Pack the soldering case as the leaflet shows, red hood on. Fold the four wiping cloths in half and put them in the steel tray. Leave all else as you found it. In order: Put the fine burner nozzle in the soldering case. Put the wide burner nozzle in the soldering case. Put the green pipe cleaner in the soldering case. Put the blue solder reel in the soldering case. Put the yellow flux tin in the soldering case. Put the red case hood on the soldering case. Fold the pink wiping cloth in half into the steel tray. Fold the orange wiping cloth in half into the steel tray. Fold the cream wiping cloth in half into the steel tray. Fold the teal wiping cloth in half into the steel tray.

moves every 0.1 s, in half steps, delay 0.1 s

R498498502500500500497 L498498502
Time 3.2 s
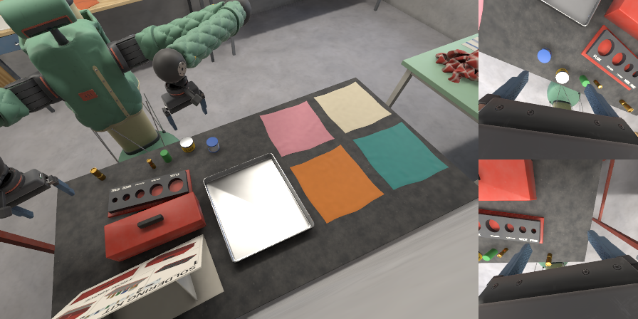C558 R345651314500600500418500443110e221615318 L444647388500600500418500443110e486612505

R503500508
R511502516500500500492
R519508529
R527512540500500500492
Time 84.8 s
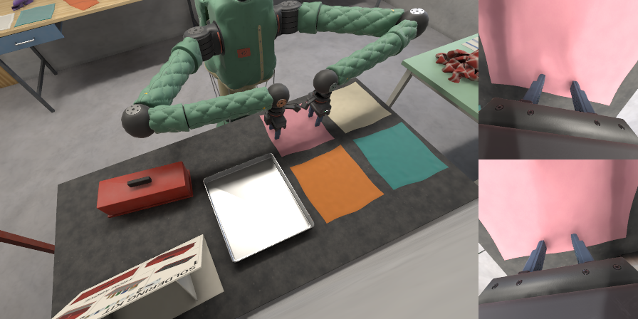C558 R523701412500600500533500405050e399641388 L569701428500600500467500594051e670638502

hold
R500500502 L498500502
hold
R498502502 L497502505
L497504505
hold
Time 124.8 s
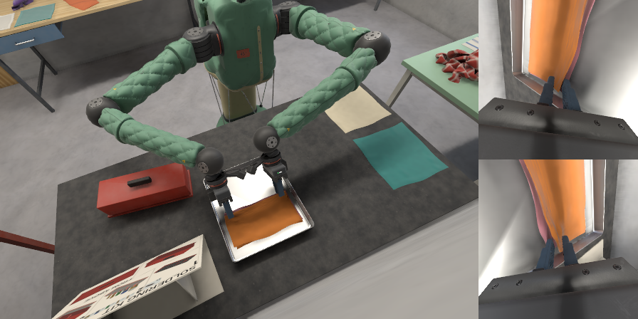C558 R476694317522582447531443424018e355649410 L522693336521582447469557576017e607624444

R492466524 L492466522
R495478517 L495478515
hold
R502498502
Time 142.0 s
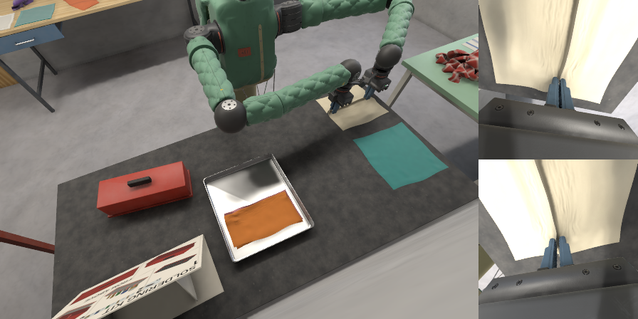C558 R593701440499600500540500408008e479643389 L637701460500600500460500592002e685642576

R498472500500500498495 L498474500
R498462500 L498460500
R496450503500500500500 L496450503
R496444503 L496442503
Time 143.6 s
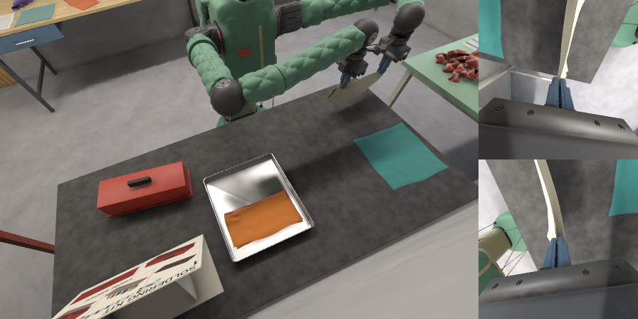C558 R594663440500600500540500408003e479623391 L638663459500600500460500592002e684632574

R498486500e507494503 L496486501
hold
hold
hold
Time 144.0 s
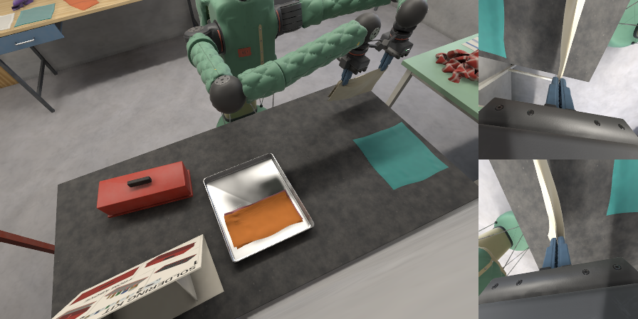C558 R594661440499600500540500408003e478621392 L638661459500600500460500592002e684632573

hold
hold
hold
hold
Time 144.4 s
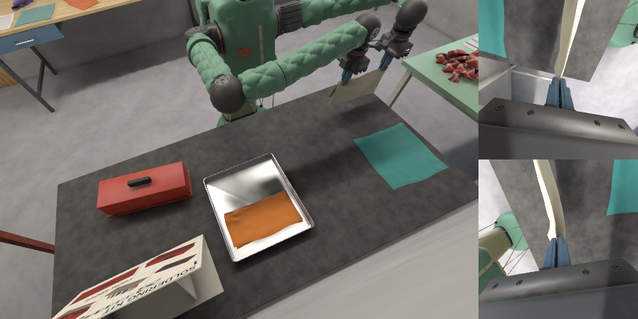C558 R594661440499600500540500408003e478621392 L638661459500600500460500592002e684632573

hold
hold
hold
hold
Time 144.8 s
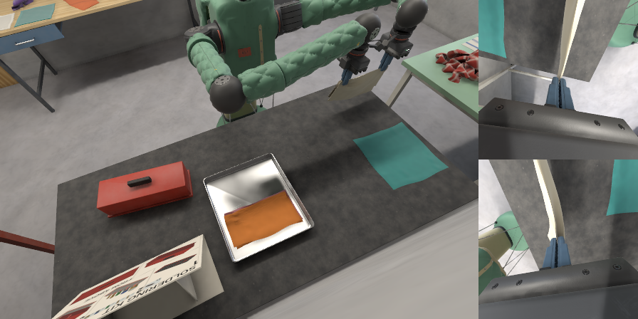C558 R594661440499600500540500408003e478621392 L638661459500600500460500592002e684632573

hold
hold
hold
hold
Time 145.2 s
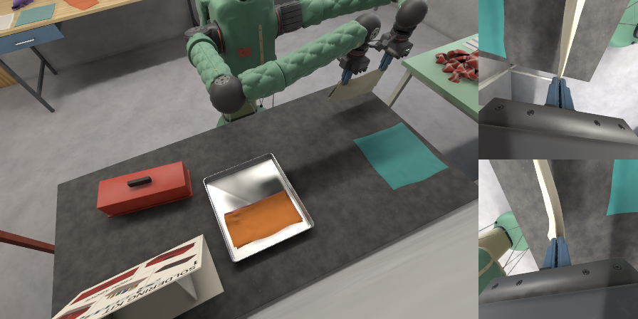C558 R594661440499600500540500408003e478621392 L638661459500600500460500592002e684632573

hold
hold
hold
hold
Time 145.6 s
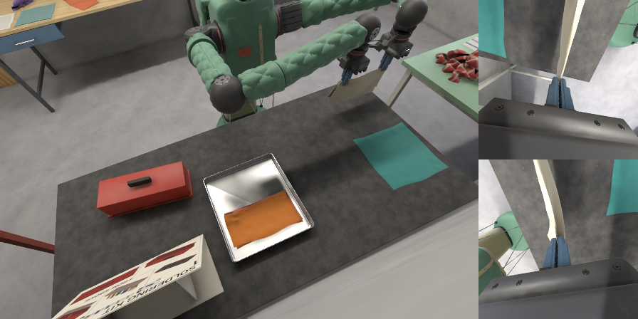C558 R594661440499600500540500408003e478621392 L638661459500600500460500592002e684632573

hold
hold
hold
hold
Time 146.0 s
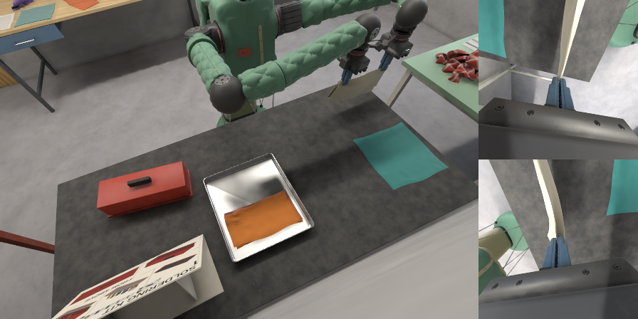C558 R594661440499600500540500408003e478621392 L638661459500600500460500592002e684632573

hold
hold
hold
R491496497 L491496497
R483496493 L484496493
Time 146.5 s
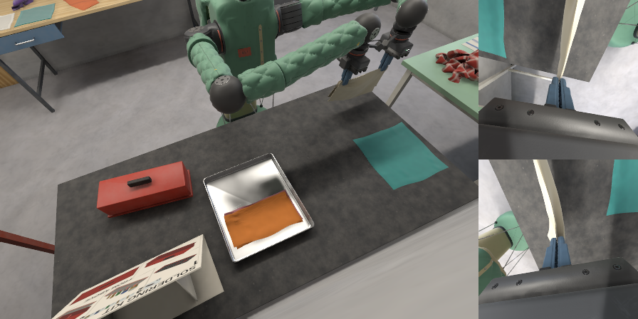C558 R594661440499600500540500408003e478621392 L638661459500600500460500592002e684632573

R475498486502500500500 L475496484502500500500
R468498481504500501500 L468496479504500501500
R461498474504500501500 L461496474e498478454
R454496470504500501500 L454496471504500501500
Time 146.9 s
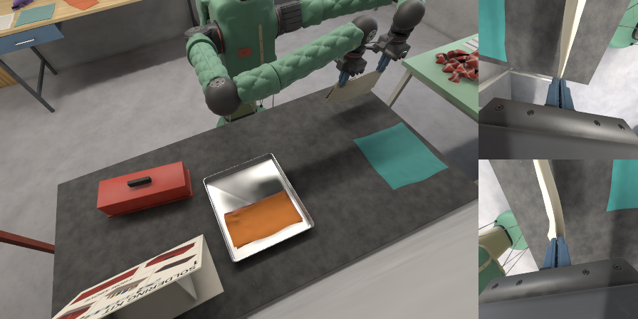C558 R588661437499600502540502408003e471623389 L633661456499600502460498592002e683628566

R447496467505500503500 L447494467505500503500
R440496462505500503500 L440496460505500503500
R436498459507500503500e438518484 L437496456505500503500
R436496459507502503500e437514487 L438496458507502503500
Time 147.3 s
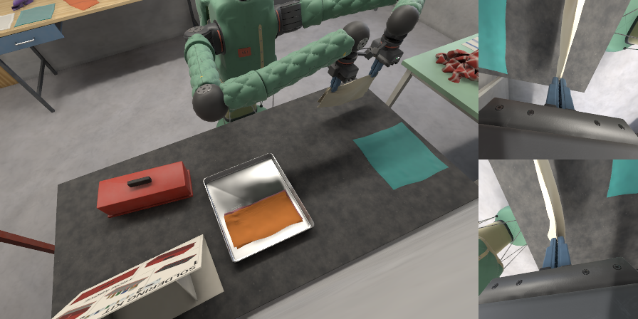C558 R578661429498600505540506408003e459626386 L622661448498600505460495591002e682623553

R435496457507502503500 L436496459507502503500
R438496458505500503500 L438496458507500503500e484478420
R438496458505500503500 L438498458505500503500e480476420
R438496460507500503500 L438496458505500503500
